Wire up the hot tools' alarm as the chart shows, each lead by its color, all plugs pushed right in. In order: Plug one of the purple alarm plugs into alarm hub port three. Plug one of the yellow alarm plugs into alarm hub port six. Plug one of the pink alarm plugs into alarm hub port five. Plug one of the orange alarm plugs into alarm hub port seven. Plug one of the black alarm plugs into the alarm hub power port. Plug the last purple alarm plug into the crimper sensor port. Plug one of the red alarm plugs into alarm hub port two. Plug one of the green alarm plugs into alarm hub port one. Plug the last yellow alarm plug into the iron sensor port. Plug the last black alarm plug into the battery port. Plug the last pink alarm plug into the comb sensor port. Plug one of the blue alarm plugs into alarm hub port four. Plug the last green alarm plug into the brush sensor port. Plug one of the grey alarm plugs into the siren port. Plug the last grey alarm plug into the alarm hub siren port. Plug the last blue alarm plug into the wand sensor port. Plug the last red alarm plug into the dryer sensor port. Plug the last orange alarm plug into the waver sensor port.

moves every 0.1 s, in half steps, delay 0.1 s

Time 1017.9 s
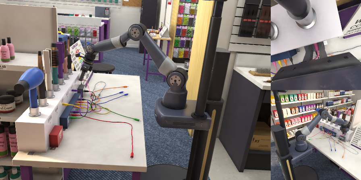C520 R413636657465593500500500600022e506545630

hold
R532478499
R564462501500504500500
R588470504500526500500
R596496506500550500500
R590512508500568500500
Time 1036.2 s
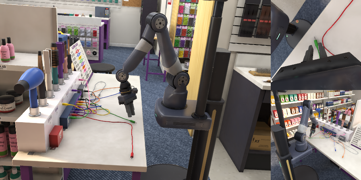C520 R504658563528594480443500418021e525528589

R502530500
R502514502
R502504502
hold
R500500502500502500478
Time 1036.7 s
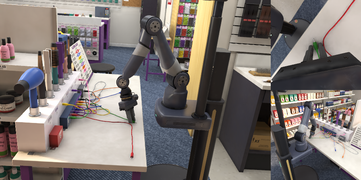C520 R504662563528594480443499418021e521531588

hold
hold
hold
hold
hold
R498458502500506500500
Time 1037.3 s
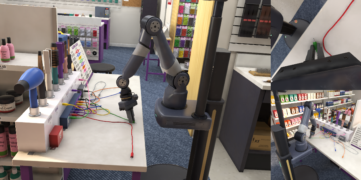C520 R504662563527594480442499418011e521531588

R490420502500516500500
R468418507500540500500
R448442509500564498500
R436458511500578498500
R434472513500582500500
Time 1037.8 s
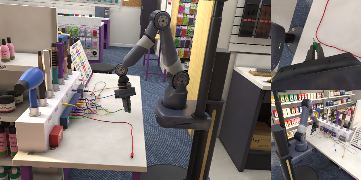C520 R494645565517594470413500451011e533523596

R432478513500582502500
R434478513502580500500
R434474515502582500500
R432472517500582500500
R432468519500582500500
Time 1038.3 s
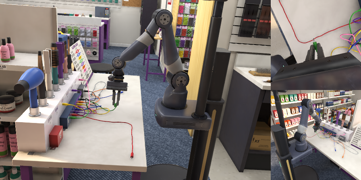C520 R473637569489594467406501534011e537521599

R434466519500582500500
R434466521500582502500
R434470521500582502500
R434476521500582500500
R436484521500582500500
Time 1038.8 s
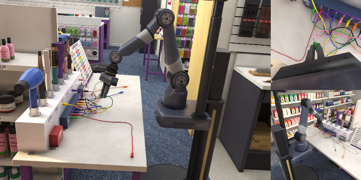C520 R457630574471594481449501586011e538521599

R424494523500582500500
R414504522500574502500
R406518514500548502500
R404528506500522500500
R414530504
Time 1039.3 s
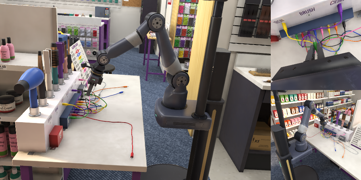C520 R433633578466594499500501600011e521530595

R432522501
R452512501
R464504501
R476498500500500502500
R480498500
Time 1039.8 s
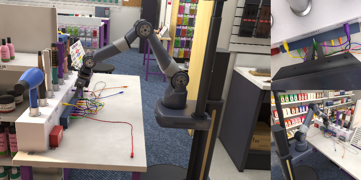C520 R420636578466594499500501600011e511537594

R484498502
R488500502
R494498502
R496498500
hold
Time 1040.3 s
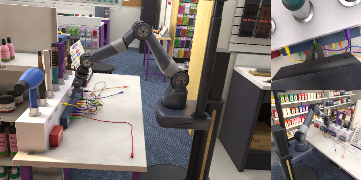C520 R417636578465594499500501600011e509539594

hold
R492500502
R484500502
R478498502
R478498502500500502500
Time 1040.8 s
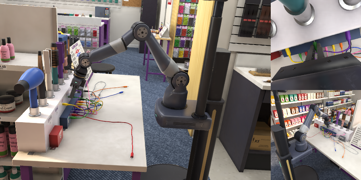C520 R415636578466594499500501600011e507540593

R478500502
R488500502
R494498502
R500498502500500504511
hold
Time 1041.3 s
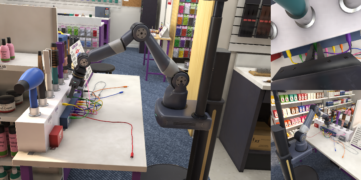C520 R414636578465594499500501600014e507541594

R502500502
hold
hold
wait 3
R504496502
hold
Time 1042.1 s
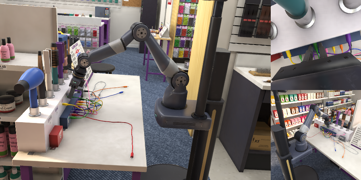C520 R414636578465594499500501600022e507540594

hold
hold
R528470501
R552446507500498500500
R569446533500484500500
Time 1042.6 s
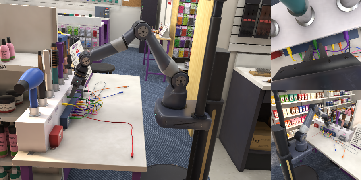C520 R421629579465593498498501600022e513535594

R569470565500466500500
R556492593500450498500
R536510607500440498500
R526518616500436498500
R528518617500434500500
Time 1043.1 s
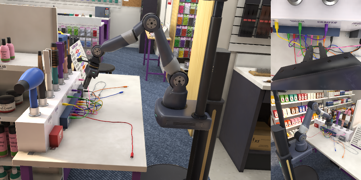C520 R432629603469594483454501589022e522528609

R528516613500436500500
R528518613500436500500
R528522609500438500500
R526528602502442502500
R524534592502448502500
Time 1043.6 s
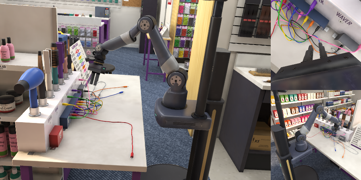C520 R439635633483594469413500549022e516535626

R524538586500452500500
R522540582500456500500
R520542578502458500500
R519542576502460502500
R517538568500462502500
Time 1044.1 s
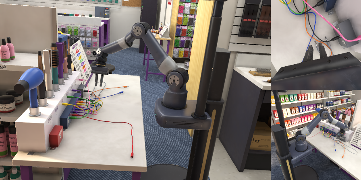C520 R445646656496594465400499509022e510546640

R513522542500476500500
hold
R502500500
hold
R502504498
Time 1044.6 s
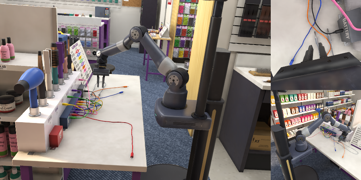C520 R446649661500594465400499499022e508550644

R500524490502506500500
R498548482502510500500
R498552484
R502542492500504500500
R502528498
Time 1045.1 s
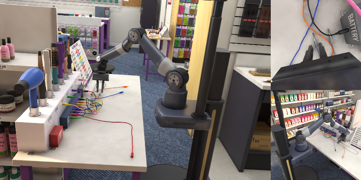C520 R445660658498594466400500504022e505554644

R500516500
hold
hold
R502500498500500502478
hold
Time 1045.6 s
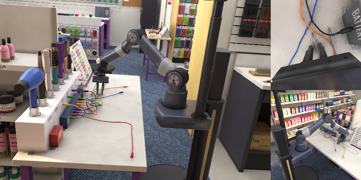C520 R445662658498594466400499504021e504555645

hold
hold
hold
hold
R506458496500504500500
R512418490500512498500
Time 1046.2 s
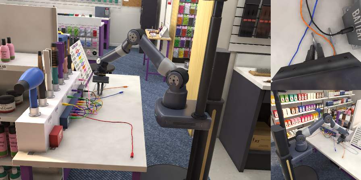C520 R446661658498594466400499505011e506553644

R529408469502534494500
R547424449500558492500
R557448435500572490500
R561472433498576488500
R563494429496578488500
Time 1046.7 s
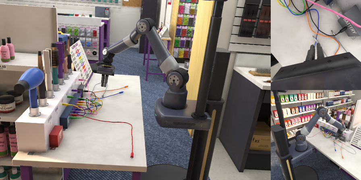C520 R456642646488595470413505549001e522532631

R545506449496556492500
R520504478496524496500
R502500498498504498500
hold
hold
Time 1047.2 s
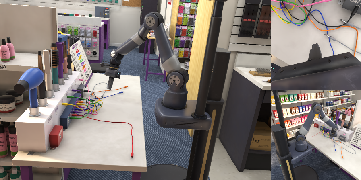C520 R463643638483594472434511575000e527528627

R486498520502468504512
R471498543504436508519
R465506551502426510500
R467516551500424510513
R467530551500424512500
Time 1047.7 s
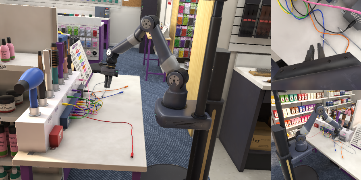C520 R456644648493594467405504531022e518536635

R469536547500432510500
R483524528498458506500
R494508510500484504500
hold
hold
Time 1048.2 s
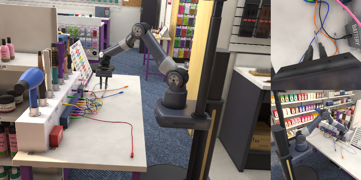C520 R452649655500594466400499498022e511545640

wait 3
R500500498
hold
hold
R502498500
hold
R502512494500504500497
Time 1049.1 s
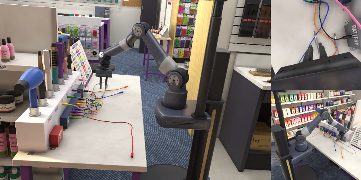C520 R451650654499594466400499499021e511544640

R498538484500512498500
R498552480500512498500
R500550486500508500500
R500534496
R502522498500502500500
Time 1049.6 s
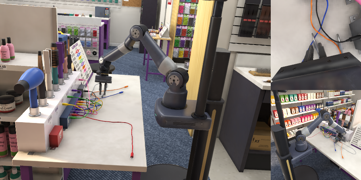C520 R451661651497594466400500506019e507549641

R502510500
hold
R502500500500500500481
hold
hold
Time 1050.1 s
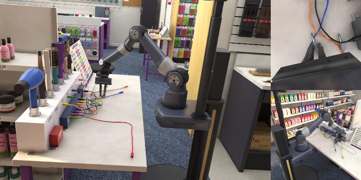C520 R451662651497594466400500507012e507549641

hold
hold
hold
R504460496500504500500
R508420490500512498500
R523410474500534496500
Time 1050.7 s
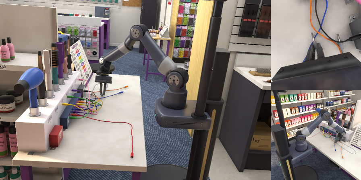C520 R451653650496594466401500511011e511544638

R539428455498558492500
R547454445496570490500
R551476443494576490500
R551496443492578490500
R553508443492578492500
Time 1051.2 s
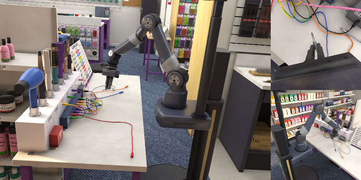C520 R463643636482593469428509569011e527528627

R551516443490578492500
R551518441490578494500
R547516431490574496500
R544514417492566498500
R532508403494542498500
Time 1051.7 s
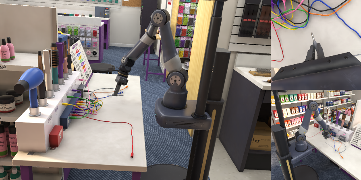C520 R476648617467592478490519598011e537521616

R520504390496522500500
R510500384
R506498382
R502498380
R502498380
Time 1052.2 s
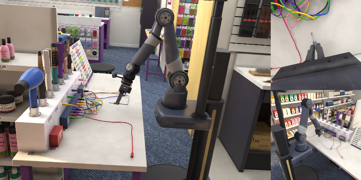C520 R480648586465592481500521598011e539520602

R502496380
R498496380
R490496380
R480496380
R464496387
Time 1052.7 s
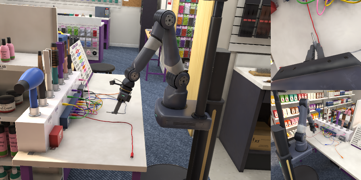C520 R478648553465592480500521598011e537523588

R448496389
R440496397
R434494401498500500500
R432494405
R430496403
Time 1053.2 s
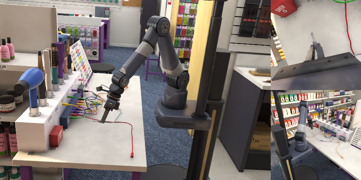C520 R460647521466592479500522598011e527532573

R432496405
R432498411
R431510431
R433526457
R438536481
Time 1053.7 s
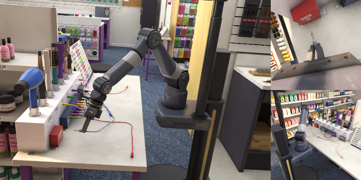C520 R443650503466592479500522598011e516547561

R448534497
R470522503
R492506502
hold
hold
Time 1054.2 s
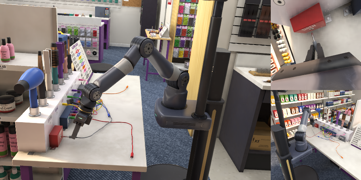C520 R436655502466592479500522597011e511554559

hold
hold
R502496504
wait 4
R490498502
R480498502
R478498502
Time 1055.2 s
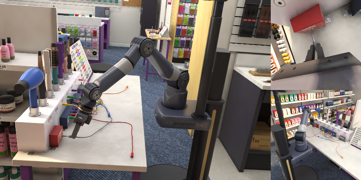C520 R434655502466592479500522597011e509555559

R482498502
R488496502
hold
hold
hold
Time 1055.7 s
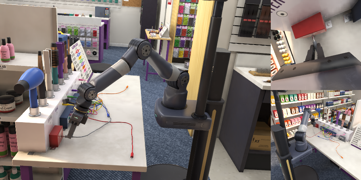C520 R431655502466592479500522597011e508557559

R492496500
R482496500
R476496502
R474496503
R472496501
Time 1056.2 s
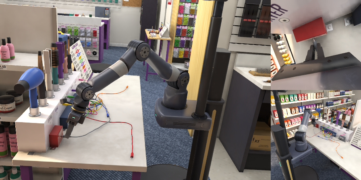C520 R428655502467592479500522598011e506559559

R468496501
R474496501
hold
hold
R492496502
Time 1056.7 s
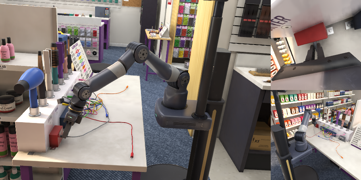C520 R425655502468592479500522598011e505562559

R498496502500500506511
hold
R502498502
hold
hold
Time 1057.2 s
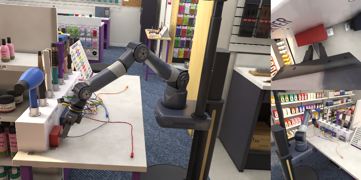C520 R425655502465591479499522598022e505561559

hold
hold
R528468501
R554440509500502500500
R563424535502508500500
R555432565504516500500
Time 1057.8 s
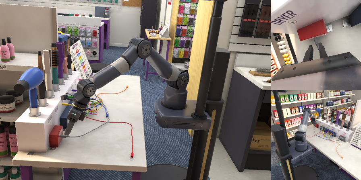C520 R432647504465591480501522598022e513549562

R540440593504524498500
R522454614504530498500
R514464624506532498500
R515468628508532498500
R515474630508534498500
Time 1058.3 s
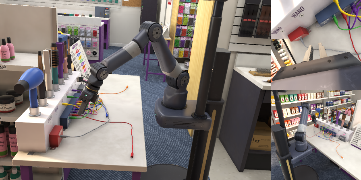C520 R440633531462592493525518595022e523533577

R515480628506534498500
R515486630506534498500
R515490632506534496500
R515494630506534496500
R517498630506534496500
